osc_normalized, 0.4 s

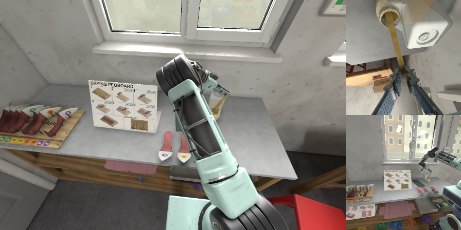R 668 -102 226, 12 -81 -58, 99 16 0, 12. Base. Head 6 49. Camera -2 143 762, 66 7 -75, 10 -99 0

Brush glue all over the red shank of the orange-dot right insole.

[0.012, -0.058, -0.192, 0.180, 0.033, -0.005, 0.87, 0.000, 0.000, 0.000, 0.000, 0.000]
